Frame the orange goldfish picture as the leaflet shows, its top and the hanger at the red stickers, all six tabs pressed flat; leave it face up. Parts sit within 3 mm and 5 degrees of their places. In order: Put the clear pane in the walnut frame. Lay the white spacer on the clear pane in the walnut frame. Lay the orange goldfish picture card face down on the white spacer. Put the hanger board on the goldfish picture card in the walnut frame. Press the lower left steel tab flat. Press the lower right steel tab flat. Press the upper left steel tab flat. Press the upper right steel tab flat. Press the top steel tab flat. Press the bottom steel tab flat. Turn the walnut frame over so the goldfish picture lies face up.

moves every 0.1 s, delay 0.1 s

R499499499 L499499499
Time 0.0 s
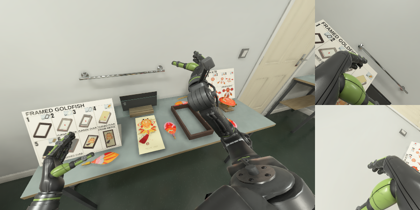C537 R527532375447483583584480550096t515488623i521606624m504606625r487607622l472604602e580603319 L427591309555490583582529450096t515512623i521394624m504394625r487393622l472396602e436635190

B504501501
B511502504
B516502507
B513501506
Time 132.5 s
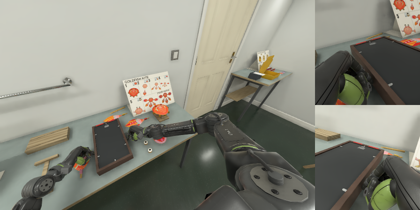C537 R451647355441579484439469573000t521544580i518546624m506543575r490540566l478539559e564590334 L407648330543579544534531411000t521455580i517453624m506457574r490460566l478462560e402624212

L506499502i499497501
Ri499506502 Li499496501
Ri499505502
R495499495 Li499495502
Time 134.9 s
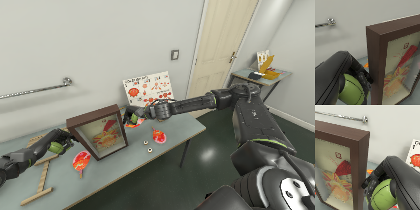C537 R458600344441580485440470574000t521544580i517549625m506543575r490540566l478539559e576556335 L414600318542579544535531411000t521455580i517452624m506457574r490460566l478462560e391614214

R505497481i500501500 L513498486
R502500486i499507502 L510501492i500501500
R497504493i499508503 L506504499i500501500
R494505500i499503501 L502505505
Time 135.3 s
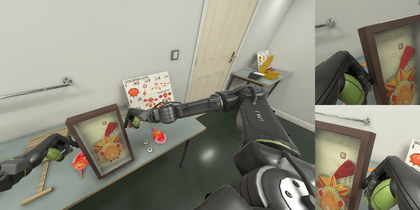C537 R461599338441580485440469574000t521544580i517547624m506543575r490540566l478539559e580557334 L417599313542579544534531411000t521455580i518456623m506457574r490460566l478462560e391614210

R490503506 L498504511i499496501
R487502510i501497499 L495502516
R485502514i501497499 L493502520
R485502516i500497499 L492502523t500499500
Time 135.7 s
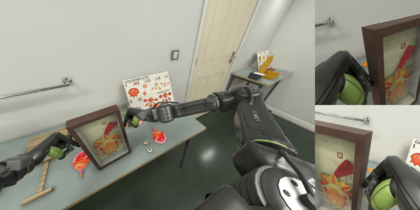C537 R458601342441579485440469573000t521544580i517549625m506543575r490540566l478539559e577558335 L415601317543579544534531411000t521457580i518458623m506457574r490460566l478462560e391614212

R484502517i500501500 L492502524i499495501
R484501517i500501500 L492501524i499494502
R485501517i500501500 L493501523
R485501516i501496499 L494501522i499494502
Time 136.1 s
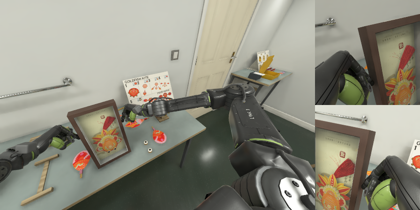C537 R454601350441579484439469573000t521544580i517547624m506543575r490540566l478539559e571556338 L410601325543579544534531411000t521457581i518457623m506457574r490460566l478462560e390613220

R484501516i500501501 L493502522i499493502
R484502516i501497499 L493503522i499493502
R484504516i500499500 L493504521i499492502
R484505515 L493505521i499492502
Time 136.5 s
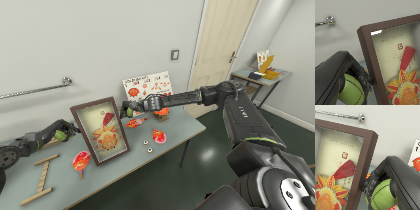C537 R448603360441579484439470573000t521544580i519541621m506543575r490540566l478539559e565555339 L404603335543579543534530411000t521456580i518455624m506457574r490460566l478462560e391612226

R484506515 L493507521i499492502
R485508514i500502501 L494509520i499491502
R486512511 L497513516
R489517506 L499517512i499491502
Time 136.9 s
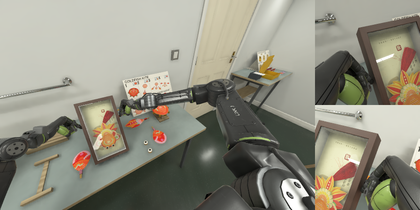C537 R443607368441579484439470573000t521544580i519538620m506543575r490540566l478539559e557554341 L399607343543579544534530411000t521456580i517452624m506457574r490460566l478462560e392611232

R492523501i499504502 L502523508
R494527498i499505502 L504528504
R495530497i499506503 L506530502
R495530496i498507503 L506530502i499495501
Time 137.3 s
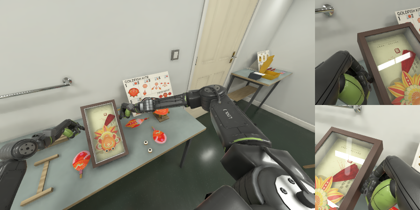C537 R440617371441579484439470573000t521544580i519536619m506543575r490540566l478539559e553562341 L397617346543579544534530411000t521456580i517449625m506457574r490460566l478462560e394613233

R495529495i498509504 L506529502
R495528494 L507529501i499496501
R496527494 L508528500
R496526493i498508504 L508526500i499496501
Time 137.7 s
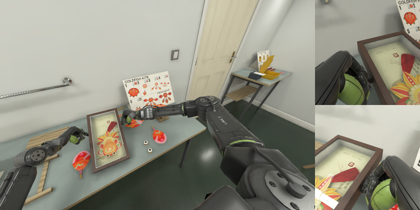C537 R440631371441580484439470573000t521544580i519538619m506543575r490540566l478539559e552574340 L397631347542579544535531411000t521456580i517450625m506457574r490460566l478462560e398617231

R496523493i498507503 L508524500i500498501
R495521492 L508522500i500499500
R495516493i499505502 L508517501
R495512494 L507512501
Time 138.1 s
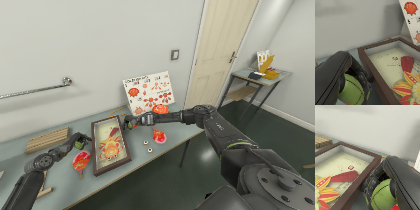C537 R441642371441580484439470573000t521544580i519539620m506543575r490540566l478539559e551583338 L397642346542579544534531411000t521456580i517449625m506457574r490460566l478462560e400620230

R494507494i499505503 L507508501i499495502
R494506494i499504503 L507507501i500500501
R494503494i499503502 L507504501
R495502494 L507502502i500502499
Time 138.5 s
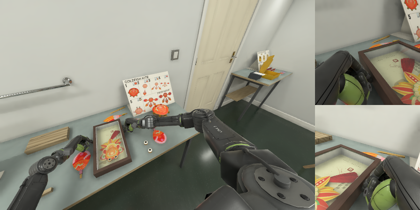C537 R441647371441579484439469573000t521544580i519538620m506543575r490540566l478539559e550587337 L397647346542579544534531411000t521456580i517449625m506457574r490460566l478462560e402621230

Ri499505502 L507500502
hold
Ri498506503
Ri498507503 Li500499500
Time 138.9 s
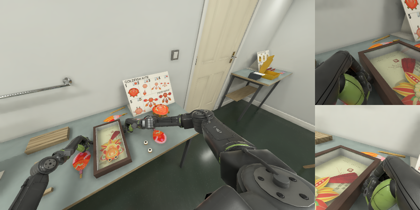C537 R440647371441579484439469573000t521544580i519537619m506543575r490540566l478539559e550588337 L397648346542579544534531411000t521456580i517453624m506457574r490460566l478462560e402621230

hold
R497501495 L506500500i500498501
R498500496i498507504 L504500499
R501500498 L501500497i499497501
R504499501 L498499496
R507493504 L494494494i500499500
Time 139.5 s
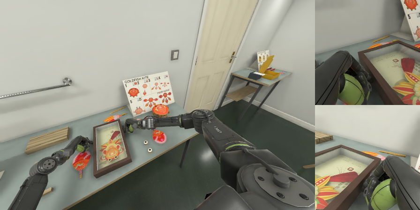C537 R441648371441579484439469573000t521544580i518542622m506543575r490540566l478539559e550588337 L397648346543579544534531411000t521456580i517451625m506457574r490460566l478462560e401621230

R510485505 L491485493i500501500
R510472503i499503501 L492472492
R511461500 L494461491i500501500
R514455494 L498455485
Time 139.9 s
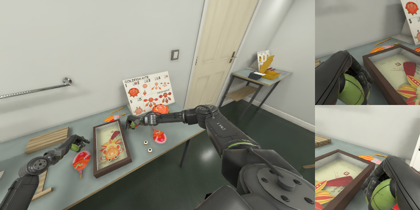C537 R445639372440579484439469573000t521544580i518546624m506543575r490540566l478539559e554582338 L394640343543579544534531411000t521456580i517451625m506457574r490460566l478462560e399619227

R517454488 L502455479
R519454482 L506455473
R521456478 L508456470
R521459477 L508458470
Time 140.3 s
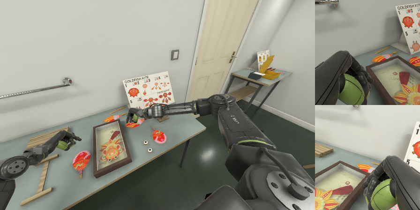C537 R452620367441579484439469573000t521544580i517547624m506543575r490540566l478539559e564569339 L395621334543579544534531411000t521456580i517452625m506457574r490460566l478462560e393615221

R519463479e523471493 L508463473e494494490
R515472484 L506472479e491491488
R510481490 L504482486
R504491494 L502491493
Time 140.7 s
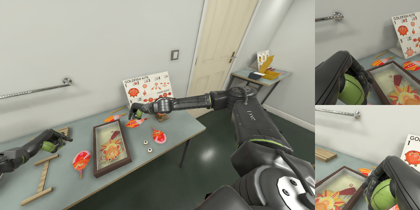C537 R460607360441579484439469573000t521544580i517547624m506543575r490540566l478539559e575559336 L397607324543579544534531411000t521456580i517452625m506457574r490460566l478462560e388612214

L501496498
hold
hold
hold
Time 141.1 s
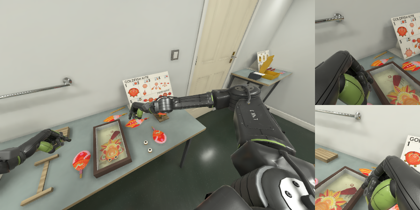C537 R460605359441579484439469573000t521544580i517547624m506543575r490540566l478539559e576557335 L398606323543579544534531411000t521456580i517452625m506457574r490460566l478462560e387610212

hold
R501499499
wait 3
Lt500500502i500497501m500500501
Lt499501515i499483504m500499511r500501505l500500501
Lt497517537i500463504m499489532r500499524l501503514
Lt495545542i502452500m498460547r498473550l498490539
Lt495551528i504464497m498441538r497446551l494457547
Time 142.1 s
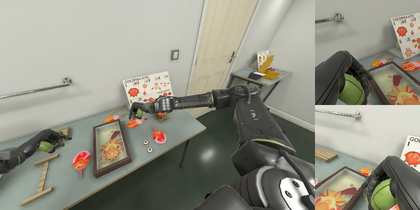C537 R460605359441579484439469573000t521544580i517547624m506543575r490540566l478539559e577557335 L398606323543579544534531411000t520457596i516436628m506456587r490461573l478463563e387610212

Lt497540508i504479496m499447519r496436530l492437530
Lt499520498i503489497m500471503r500456507l496447507
Lt500509498m500490500l500474495
Lt500504499r501493499l501489495
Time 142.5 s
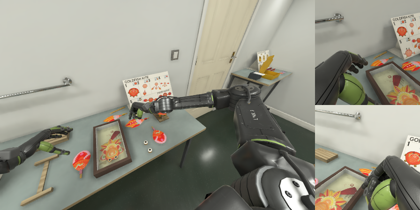C537 R460605359441579484439469573000t521544580i517547624m506543575r490540566l478539559e577557335 L398606323543579544534531411096t515508624i521398625m504396626r486400623l471407608e387610212

Ri500501501 Lr500497499l500494497
Rt500500510i499512503m500500506r500500502
Rt498488533i499532504m499508526r500497517l500498509 Ll500498499
Rt495462543i501543502m498533545r498517545l499504532
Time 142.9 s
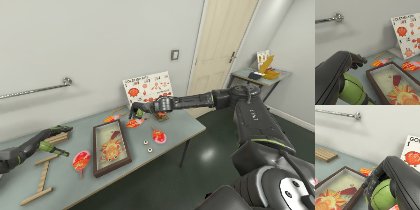C537 R460605359441579484439469573000t521544582i517550625m506543576r490540566l478539559e577557335 L398606323543579544534531411096t515512623i521395624m504394626r487393622l472397603e387610212

Rt495449533i504545499m498556543r498549553l496532548
Rt496456513i503529497m500550525r498566537l492562535
Rt499475499i502516497m499530506r500546514l496559513
Rt500490497i502510497m500515499r500522500
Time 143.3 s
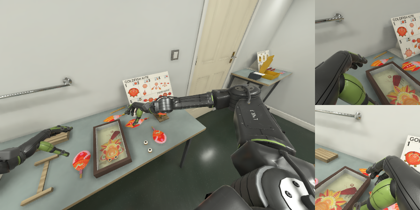C537 R460605359441579484439469573080t516498626i520596627m504591626r488580622l475566608e577557335 L398606323543579544534531411096t515512623i521395624m504394626r487393622l472396602e387610212

Rr500510498l500514494
Rm500506500l500506497
Ri500503499
hold
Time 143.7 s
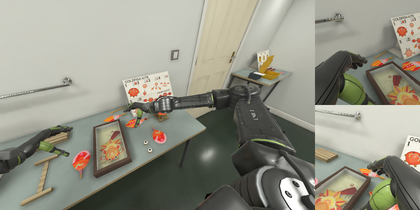C537 R460605359441579484439469573096t516489623i521603625m504606625r488605622l472602604e577557335 L398606323543579544534531411096t515512623i521395624m504394626r487393622l472396602e387610212

hold
hold
hold
hold
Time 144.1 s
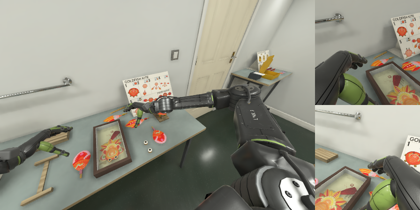C537 R460605359441579484439469573096t516488623i521605624m504607625r488607621l472604602e577557335 L398606323543579544534531411096t515512623i521395624m504394626r487393622l472396602e387610212

hold
hold
hold
hold
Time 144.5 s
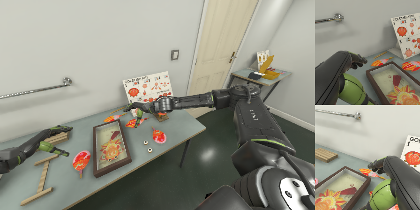C537 R460605359441579484439469573096t516488623i521605624m504607625r488607621l472604602e577557335 L398606323543579544534531411096t515512623i521395624m504394626r487393622l472396602e387610212

hold
hold
hold
hold
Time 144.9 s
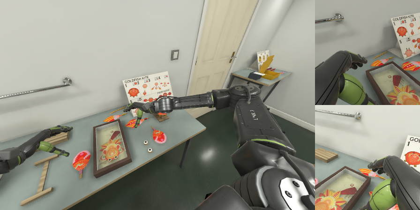C537 R460605359441579484439469573096t516488623i521605624m504607625r488607621l472604602e577557335 L398606323543579544534531411096t515512623i521395624m504394626r487393622l472396602e387610212

done
